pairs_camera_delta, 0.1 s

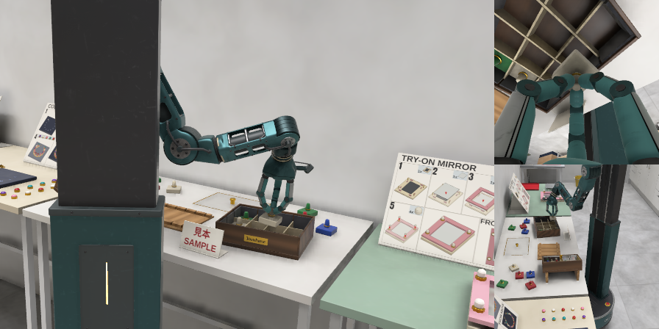R 73 122 1296, -15 96 25, -16 23 -96, 7, tips 0 -12 152, 10 6 152, -11 6 152. Base. Camera 538, 6 -97 -23

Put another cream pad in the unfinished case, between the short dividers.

position x=+1 y=+4 z=+6 rotation rx=+0.4 ry=-0.7 rz=-0.2 grip=-7 thumb thumb_x=+0 thumb_y=+11 thumb_z=-5 index index_x=-14 index_y=-8 index_z=-8 middle middle_x=+13 middle_y=-8 middle_z=-8
